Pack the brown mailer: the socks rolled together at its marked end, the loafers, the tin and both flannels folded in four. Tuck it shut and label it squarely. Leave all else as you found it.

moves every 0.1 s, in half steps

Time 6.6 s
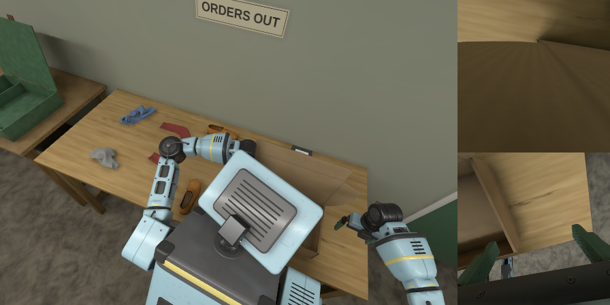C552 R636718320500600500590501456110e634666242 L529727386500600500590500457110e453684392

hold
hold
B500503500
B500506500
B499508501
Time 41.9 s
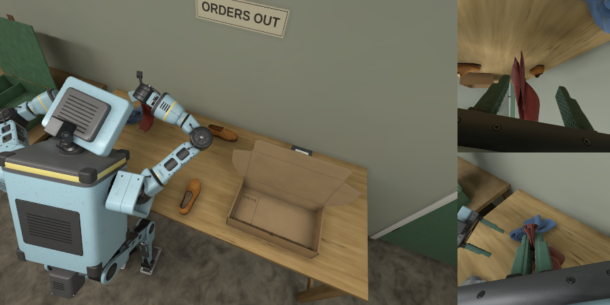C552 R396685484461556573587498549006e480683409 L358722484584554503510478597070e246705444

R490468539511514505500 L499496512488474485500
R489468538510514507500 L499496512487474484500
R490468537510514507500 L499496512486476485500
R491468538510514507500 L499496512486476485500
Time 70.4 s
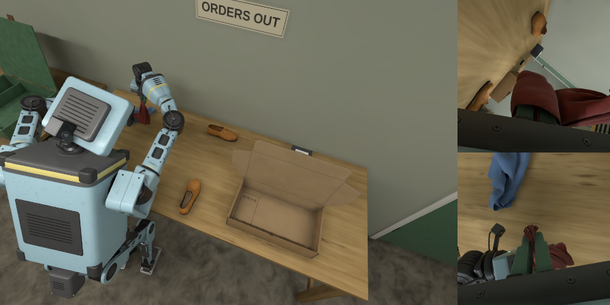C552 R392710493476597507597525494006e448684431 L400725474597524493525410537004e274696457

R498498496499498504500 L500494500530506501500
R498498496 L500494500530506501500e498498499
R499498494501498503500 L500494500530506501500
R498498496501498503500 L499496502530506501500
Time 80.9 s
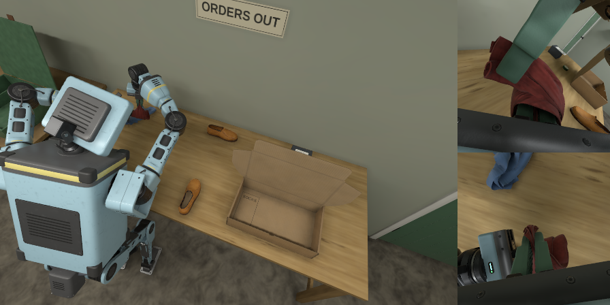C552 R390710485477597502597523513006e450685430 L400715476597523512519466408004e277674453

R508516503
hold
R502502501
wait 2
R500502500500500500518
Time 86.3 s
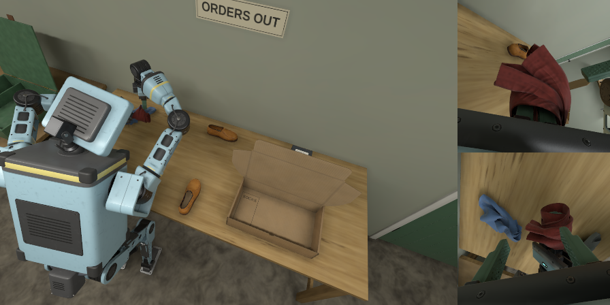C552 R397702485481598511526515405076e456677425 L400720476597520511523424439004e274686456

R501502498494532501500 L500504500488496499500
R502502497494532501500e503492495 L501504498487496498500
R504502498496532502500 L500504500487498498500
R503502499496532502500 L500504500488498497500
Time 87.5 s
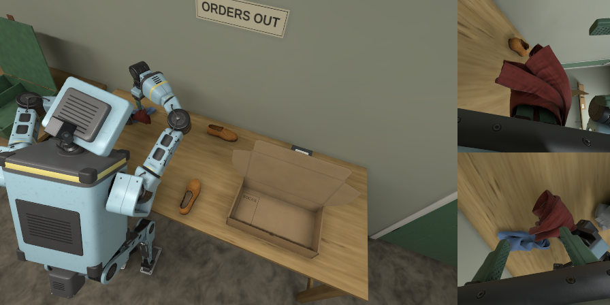C552 R399703483485598511456503410076e457674423 L400722476598519512522410463004e274690456

R501504498494524501500 L499504502491498499500
R498504496496518499500e498480492 L500502500492498497500
R493504495497514501500e494440474 L500502500494498498500
R501502496499510502500e491422463 L498502499493498500500
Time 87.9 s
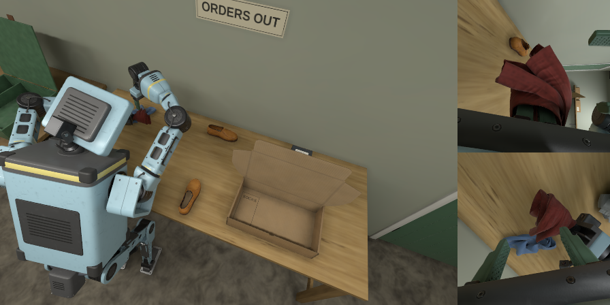C552 R398705483486598510442500419076e456668421 L400723476598519512521407469004e274691457

R506504495499494502500 L499504497491498499500
R505508493500476500500e503496495 L500504500489498498500
R502514494500468500500e506508502 L502506501487498498500
R500512490500466500500 L501504503487498498500
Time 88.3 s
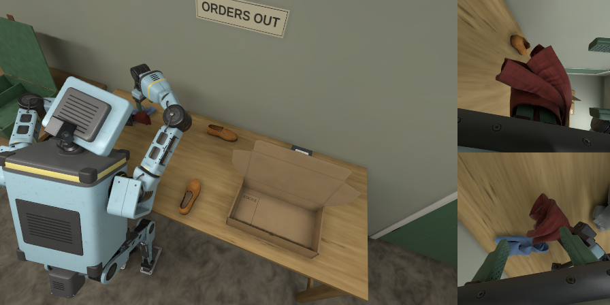C552 R399707481484598508457500410076e457664418 L400724476598518512521405478004e274692457

R501512488500466500500 L500502500487498498500
R502512489500468500500 L500504500488498497500
R501512491500468500500 L500504500489498498500
R500514490500466500500 L500504500488496499500
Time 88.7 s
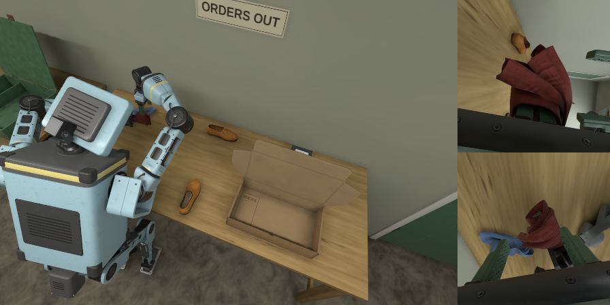C552 R399709479483598504481500402076e459667419 L400725476598518512519403487004e273695457

R501514488500466500500 L500504500487496498500
R502512489500468500500 L500504500488498497500
R501512491498472499500 L499504502489498498500
R500510493498476499500e502506501 L500502500491498499500
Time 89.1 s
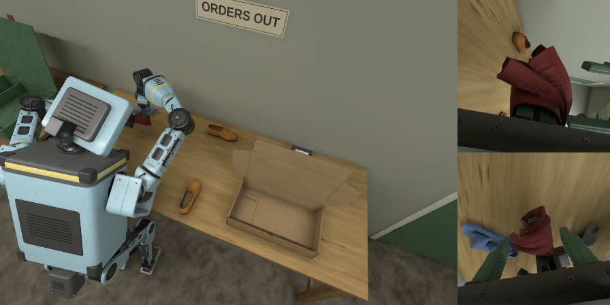C552 R400712476483599499505500400076e460670420 L400725476598517513518402496004e273696457

R499506494500480500500e501500498 L501502498493498500500
R501504496500488500500
R501502498500494500500 L500500500498500499500
hold
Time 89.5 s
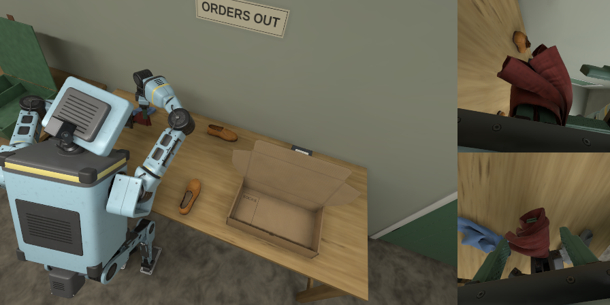C552 R400713476483599498513500401076e460670420 L400726476598517513518402499004e273696457

R500500500
hold
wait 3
R496520499500500500508
R488540499
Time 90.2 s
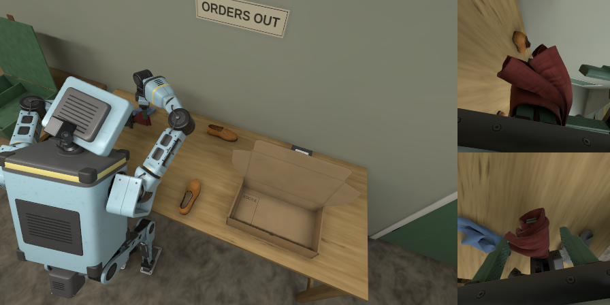C552 R399714476483599498513500401082e460671420 L400726476598517513517402498004e273696457

R486548500
R486548500
R488548499
R488544499
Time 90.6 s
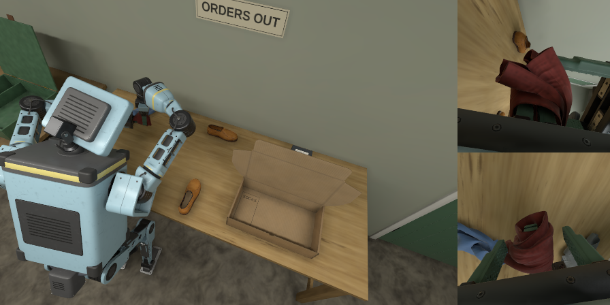C552 R397724475483599498513500401084e460676422 L400726476598517513518402499004e273696457

R493526500
hold
R500500500
hold
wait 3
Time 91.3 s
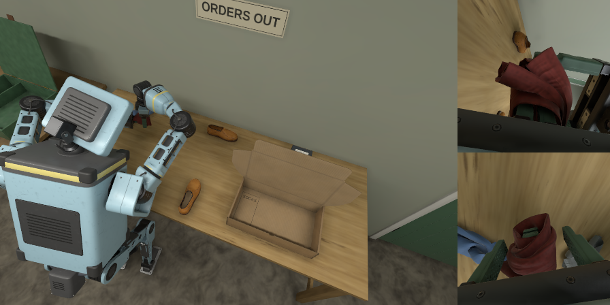C552 R395729475483599498513500401084e460678423 L400726476598517513518402498004e273696457

hold
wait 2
R500500500500500500497
hold
R500500500500500500497
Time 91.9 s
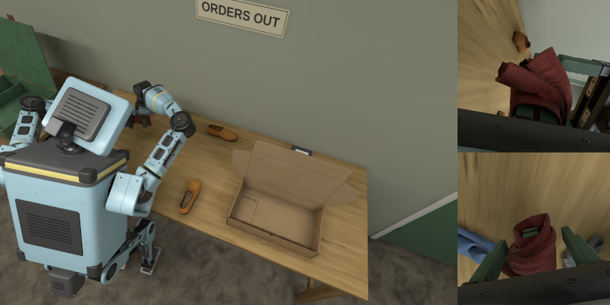C552 R395729475483599498513500401078e460678423 L400726476598517513518402499004e273696457

hold
R500500500500500500497
hold
R500500500500500500497
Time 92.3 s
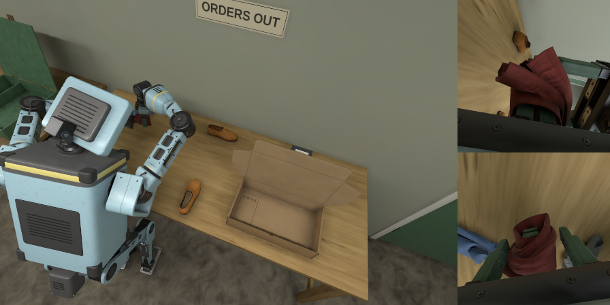C552 R395729475483599498513500401072e460678423 L400726476598517513518402498004e273696457

hold
R500500500500500500497
hold
R500500500500500500497
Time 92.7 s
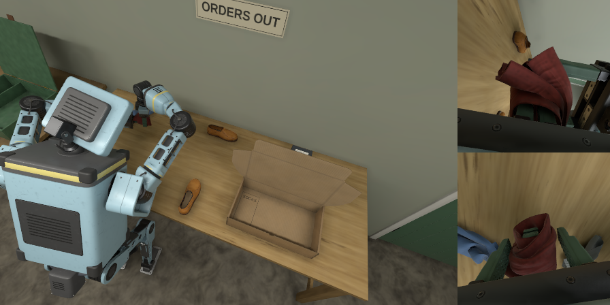C552 R395729475483599498513500401069e460678423 L400726476598517513518402498004e273696457

hold
R500500500500500500497
hold
R500500500500500500497
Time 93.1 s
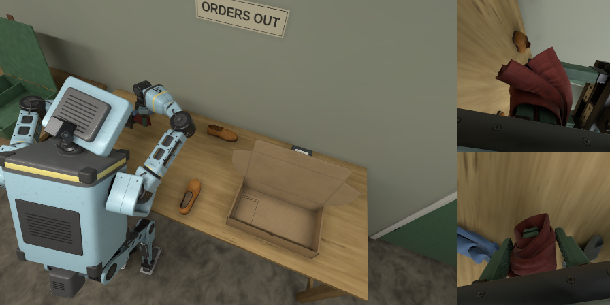C552 R395729475483599498513500401060e460678423 L400726476598517513518402498004e273696457

hold
R500500500500500500497
hold
R500500500500500500497
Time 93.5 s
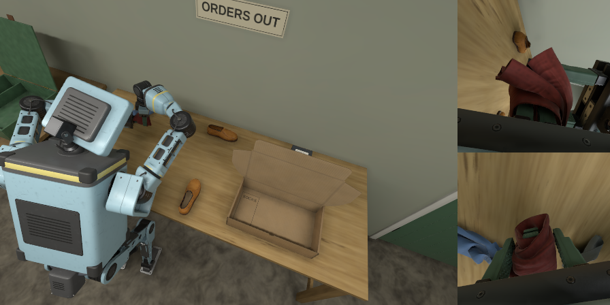C552 R395729475483599498513500401057e460678423 L400726476598517513518402498004e273696457

hold
R500500500500500500497
hold
R498500499500500500497
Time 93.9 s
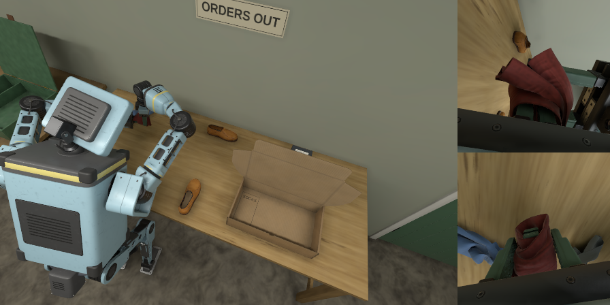C552 R395729475483599498513500401051e460678423 L400726476598517513518402499004e273696457

hold
R500500500500500500497
hold
R500500500500500500497
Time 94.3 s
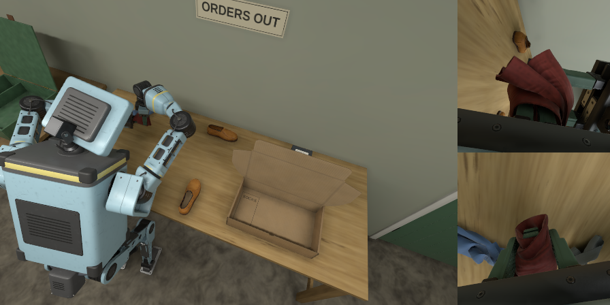C552 R395729475483599498513500401043e460678423 L400726476598517513518402498004e273696457

hold
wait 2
L500500500500500500510
L500500500500500500506
R501500498500500500497
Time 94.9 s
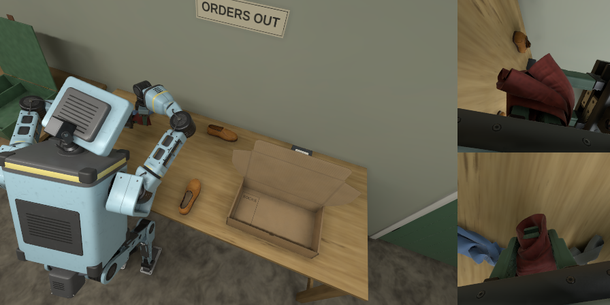C552 R395729475483599498513500401043e460678423 L400726476598517513518402498009e273696457

R501500498500500500496e499492497
hold
hold
hold
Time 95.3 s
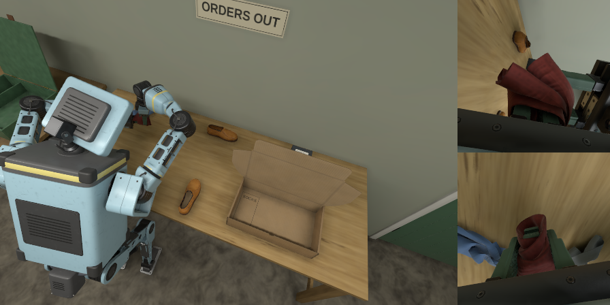C552 R395729475483599498513500401040e460677422 L400726476598517512518402498009e273696457

hold
hold
L492498502
L486498500
L483496500
